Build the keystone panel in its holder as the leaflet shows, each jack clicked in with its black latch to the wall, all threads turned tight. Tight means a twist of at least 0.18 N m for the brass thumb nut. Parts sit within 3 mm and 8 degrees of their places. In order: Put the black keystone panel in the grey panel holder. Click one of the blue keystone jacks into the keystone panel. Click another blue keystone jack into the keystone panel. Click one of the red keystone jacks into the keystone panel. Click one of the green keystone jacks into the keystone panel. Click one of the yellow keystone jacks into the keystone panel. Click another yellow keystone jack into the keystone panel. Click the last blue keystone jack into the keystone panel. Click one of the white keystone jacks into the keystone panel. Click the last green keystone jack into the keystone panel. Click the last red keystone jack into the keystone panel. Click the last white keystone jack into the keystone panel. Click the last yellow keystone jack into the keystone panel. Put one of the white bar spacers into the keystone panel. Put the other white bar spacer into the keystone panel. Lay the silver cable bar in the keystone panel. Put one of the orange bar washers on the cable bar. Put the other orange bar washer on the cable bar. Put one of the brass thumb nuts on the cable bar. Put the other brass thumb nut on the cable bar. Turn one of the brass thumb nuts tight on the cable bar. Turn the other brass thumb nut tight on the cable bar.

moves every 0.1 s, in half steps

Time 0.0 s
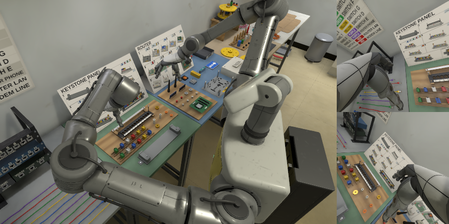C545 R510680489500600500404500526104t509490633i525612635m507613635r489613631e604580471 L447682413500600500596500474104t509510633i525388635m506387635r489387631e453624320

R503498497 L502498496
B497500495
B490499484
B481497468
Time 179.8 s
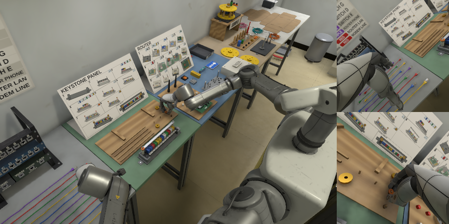C545 R509745493500600501422500563015t516534634i526565635m507564635r489544572e616673488 L443704350501600500563500422104t509510633i525388635m506387635r489387631e486634247

Rt500499500i500495500m500495500
Rt500498500i500495500m500495500
Ri500495500m500495500
Rt500501500i500499500m500499500
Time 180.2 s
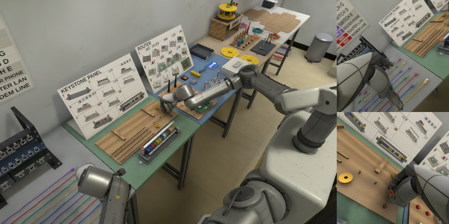C545 R509745493500600501422500563012t515532634i526561636m507560636r489544572e616673488 L443704350501600500563500422104t509510633i525388635m506387635r489387631e486634247

Rt501507499i499499499m500499499r500500499
R504498499t501512497i499497498m500497497r500500497
R504484499t501514496i499494498m499495497
R503468500t501512497i499493498r500500497
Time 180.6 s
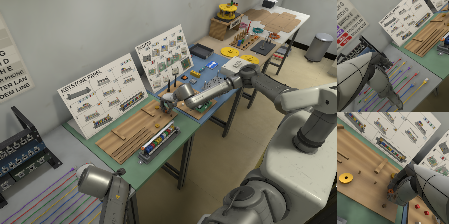C545 R510743493500600501422500563009t516536634i526561635m506559635r489544569e616672488 L443704350501600500563500422104t509510633i525388635m506387635r489387631e486634247

R500450500t501511497i498492498m499494498r500500497
R501438499t500510497i498492497r500500497
R503420492t500510497r500500497
R508414479t500510497r500501497
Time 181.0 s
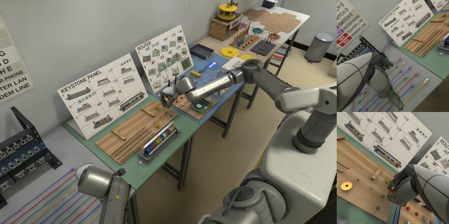C545 R510730491500600501422499563008t516535634i526560635m506558635r489544565e617666490 L443704350501600500563500422104t509510633i525388635m506387635r489387631e486634247

R517432450t500511497i498494498r500501497e504460507
R525462422t500511497r500501497
R531486408t500511497r500501497
R530496407t500511497i499493497m501496498
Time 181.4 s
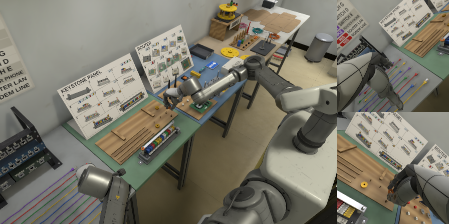C545 R514722476500600501422499563008t516535634i525561636m506558635r489545561e619661491 L443704350501600500563500422104t509510633i525388635m506387635r489387631e486634247

R527500415t500511497r500501499
R523502426499502499500t500511496
R518506444t500512497e486510496
R512512460t500512497m499497499
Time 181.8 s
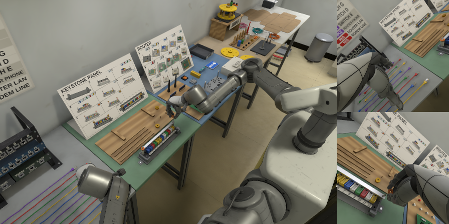C545 R518723462500600501423499564008t516535634i526561635m507558635r489546561e616664490 L443704350501600500563500422104t509510633i525388635m506387635r489387631e486634247

R508514479t500511497
R506514492t500511497
R504508499t499511496m500496498
Rt499511497
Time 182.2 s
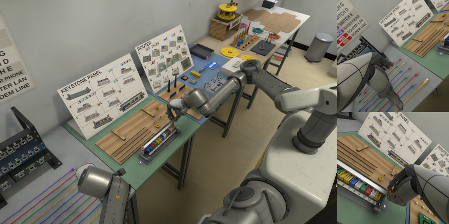C545 R519726460500600500423500564008t516536634i526561635m506558635r489546561e616666489 L443704350501600500563500422104t509510633i525388635m506387635r489387631e486634247

Rt499511497
Rt499511497
Rt499511497
R503502500498498504500t499511497
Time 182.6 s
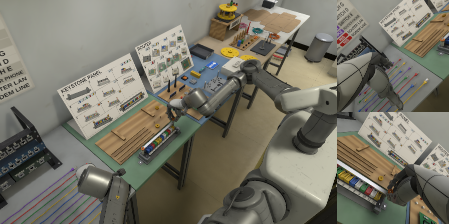C545 R519726460500600500423500564008t516535634i526561635m507558635r489546561e616666489 L443704350501600500563500422104t509510633i525388635m506387635r489387631e486634247

R504504502499498508500t499511497
R504504502t499511497m500497499
R503502500500500503500t499511497
Rt499511497
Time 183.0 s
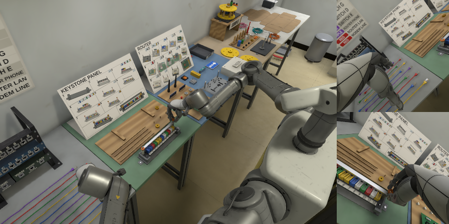C545 R519727460497600500422497563008t516536634i526561635m507559635r489546561e618668489 L443703350500600500563500422104t509510633i525388635m506387635r489387631e486634247

Rt499511496m500496498
Rt499511497
Rt499511497
Rt499511496
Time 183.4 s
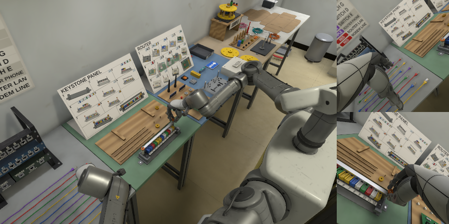C545 R519727460497600500422497563008t516535634i526561635m507558635r489546561e618668489 L443704350501600500563500422104t509510633i525388635m506387635r489387631e486634247

R503500500t499511496
R503502500500502500500t499511496
R503504500t499511497
R503504500t499511497i498492497
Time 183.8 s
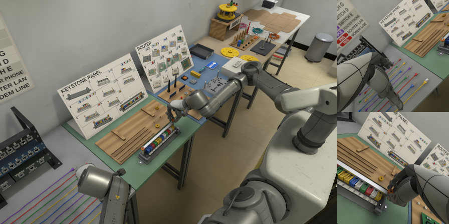C545 R519728460497600500423497564008t516535634i526561635m507558635r489546561e618669489 L443704350501600500563500422104t509510633i525388635m506387635r489387631e486634247

R503504500t499511497m500497499
R503504500t499511497
Rt499511497
Rt499511497
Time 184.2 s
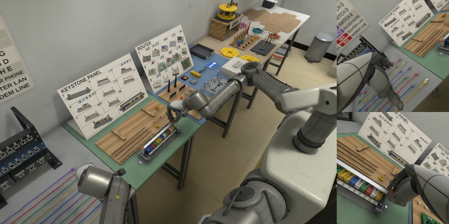C545 R519728460497600500423497564008t516535634i526560635m507559636r489546561e618669489 L443704350501600500563500422104t509510633i525388635m506387635r489387631e486634247

Rt498509497i498494498
Rt498509498
Rt498509497
R503500500t498510497
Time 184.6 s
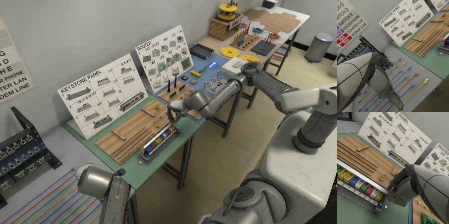C545 R519728460497600500423497564009t516535634i526560635m507559636r489546561e618669489 L443704350501600500563500422104t509510633i525388635m506387635r489387631e486634247

R503504500t498510497
R503508500t498508498i499496499m500497498
R503510500t498508498
R503510500t498508498
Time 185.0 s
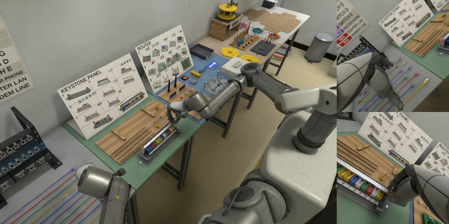C545 R519730460497600500423497564009t516535634i526560635m507560635r489546561e618670489 L443704350501600500563500422104t509510633i525388635m506387635r489387631e486634247

Rt498508498
Rt498509497m499496498
Rt498510497i499495498
Rt498510497
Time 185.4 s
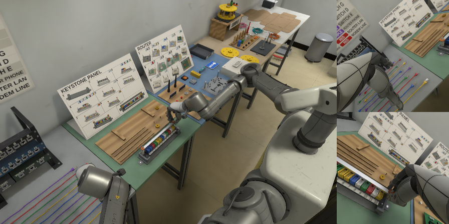C545 R519731460497600500423497564008t516535634i526560635m507560635r489546561e618671489 L443704350501600500563500422104t509510633i525388635m506387635r489387631e486634247

Rt498509497m500495498
Rt498507498i499496499m500496499
R503498500499498501500t499502500i500499500m500499500
Rt500499500i500501500m500501500
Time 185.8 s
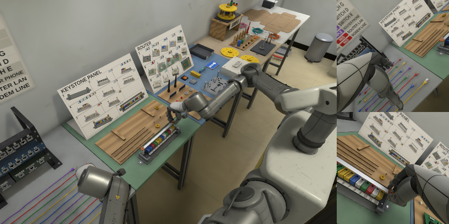C545 R519731460496600499423497563010t516534634i526561636m507560636r489546561e618671489 L443704350501600500563500422104t509510633i525388635m506387635r489387631e486634247

R503498500500498500500
Rt500499500i500501500
R503498500500498500500i500501500m500501500
R503494500t500497500i500503500m500503500
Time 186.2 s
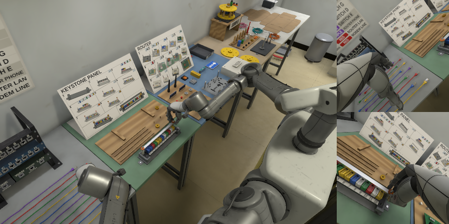C545 R519731460497600499422498562013t516533634i526562636m507562636r489546561e618671489 L443704350501600500563500422104t509510633i525388635m506387635r489387631e486634247

R503484500t499494500i500508500m500509500r500499503
R503472500i500509500m500509500r500499506
R503458500t500497500m500507500r500499506e497472505
R503452500t500501500r500499506e495464507
